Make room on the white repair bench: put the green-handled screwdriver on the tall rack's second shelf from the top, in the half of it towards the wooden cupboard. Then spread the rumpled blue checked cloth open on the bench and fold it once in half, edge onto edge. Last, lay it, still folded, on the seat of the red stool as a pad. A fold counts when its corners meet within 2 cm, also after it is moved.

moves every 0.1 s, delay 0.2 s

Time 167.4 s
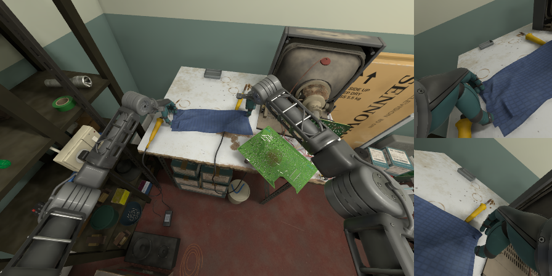C555 R550625378501600500518500598037t515521624i521572625m504573625r488573622e581581270 L457637378523597500481505402062t515492624i521415625m504414625r487414622e404614275 E508555

L500502501500501500500
L500505501
L501507501500501500500
L501507500500501500500
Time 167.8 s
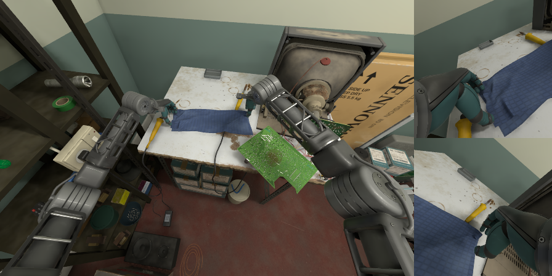C555 R550625378501600500518500598037t515521624i521572625m504573625r488573622e581581270 L457638378523597500481505402062t515492624i521415625m504414625r487414622e404614275 E508555

hold
hold
hold
L500501500
L500501500500499500500t499513500i500488500m500489500r500489500
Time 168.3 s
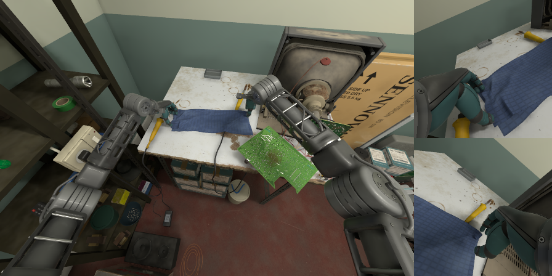C555 R550625378501600500518500598037t515521624i521572625m504573625r488573622e581581270 L457639378523597500480504402062t515492624i521415625m504414625r487414622e404615275 E508555

L500501500499498500500t499515499m500488500
L500501500498497501500t499515499
L500501500t500509499
Lr500499500
Lt500497500
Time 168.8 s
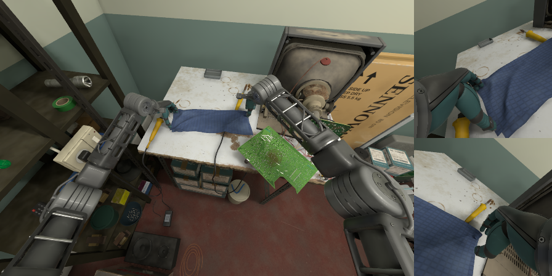C555 R550625378501600500518500598037t515521624i521572625m504573625r488573622e581581270 L457639378522597499483503402089t515507624i521403625m504403625r487403622e405614275 E508555

Lt500491502i500504501m500502500r500506500
Lt500483503i500509501m500505500
Lt501476502i500514501m500508500r500506500
Lt500484501i500508500m500505500
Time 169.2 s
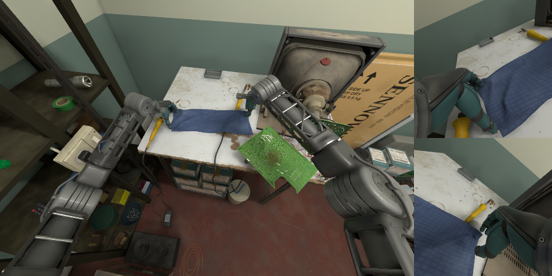C555 R550625378501600500518500598037t515521624i521572625m504573625r488573622e581581270 L457640378522598499483503402085t515504625i521405626m504403625r487406622e405614275 E508555

Lt500494500i500502500m500503500r500503500
Lt499502499i500499500m500502500r500505500
Lt499505499r500505500
Lt499506499i500499499
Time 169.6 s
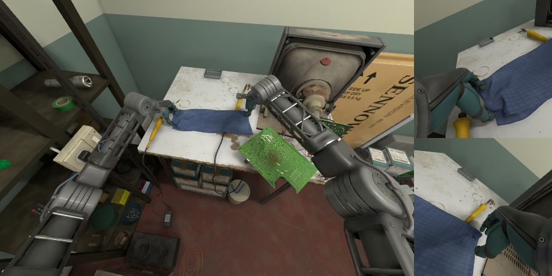C555 R550625378501600500518500598037t515521624i521572625m504573625r488573622e581581270 L457639378522598499483502402061t516488626i521414626m504410625r487410622e405614275 E508555

Lr500503500
Lm500501500
Lt500502499m500502500r500502500
Lt500502499
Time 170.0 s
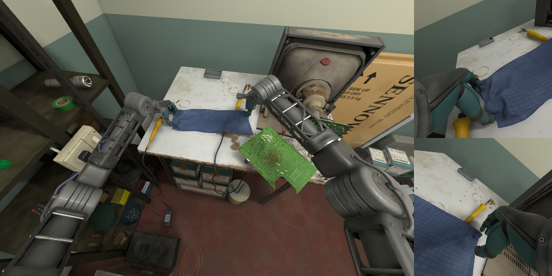C555 R550625378501600500518500598037t515521624i521572625m504573625r488573622e581581270 L457639378522598499483502402066t515493625i521413625m504411625r487416622e405614275 E508555

Lt500504500i500497501m500498501r500497500
Lt500508500i500491500m500492500r500489500
Lt500511500i500488500m500489500r500485500
Lm499490500r500487500
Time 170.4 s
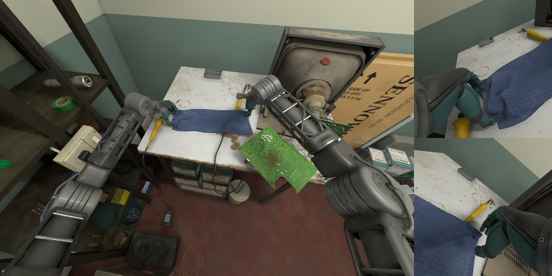C555 R550625378501600500518500598037t515521624i521572625m504573625r488573622e581581270 L457639378522598499483503402073t515498625i521409626m504410625r487413622e405614275 E508555

Lt500505500m499492500
Lt500503500
L500500500
Lt499500500i500501500m500499500r500503500
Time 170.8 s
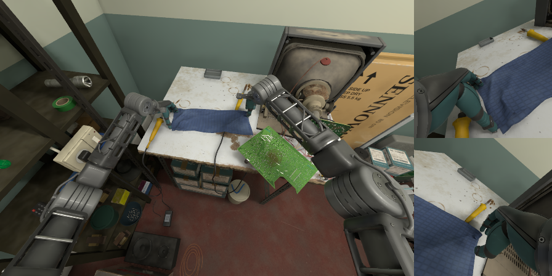C555 R550625378501600500518500598037t515521624i521572625m504573625r488573622e581581270 L457640378522598499483503402093t515507624i521400625m504398625r487400622e405614275 E508555

Lt500490502i500506501m500504500r500505500
L500499500t500480503i500511502m500507500
Lt501477503i500512502m500508501
Lt500486501i500507501r500502500
Lt500498499i500501499m500501500r500502500
Lt499507499i500496499r500502500
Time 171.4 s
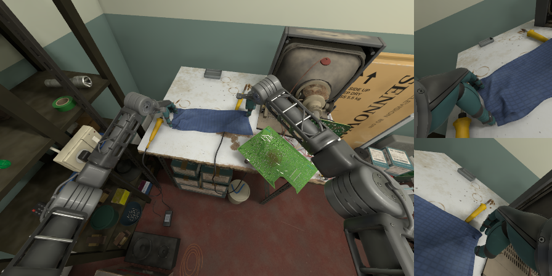C555 R550625378501600500518500598037t515521624i521572625m504573625r488573622e581581270 L457639378522597499483502402065t516489628i521412627m504405626r487405622e405614275 E508555

Lt499510499r500503500
Lt499508498i500497499r500503500
Lt500506498i500498499
Lt500505499i500498499
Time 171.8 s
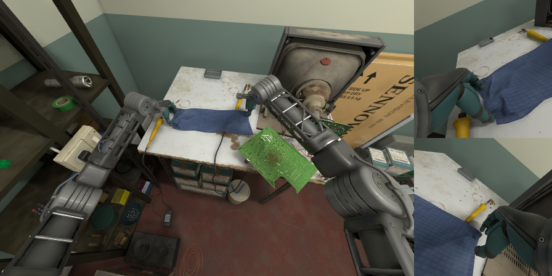C555 R550625378501600500518500598037t515521624i521572625m504573625r488573622e581581270 L457639378522598499483502402071t515494627i521409627m504405626r487408622e405614275 E508555

Lt500503500i500499500m500501500r500502500
Lt500501500r500503500
hold
Lt500501500
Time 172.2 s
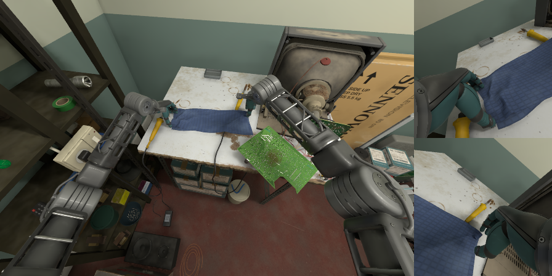C555 R550625378501600500518500598037t515521624i521572625m504573625r488573622e581581270 L457639378522598499483503402076t515499625i521408626m504406625r488411622e405614275 E508555

hold
L500499500
hold
L500498500
Lt500506499i500493500m500494500r500488500
hold
L500499500
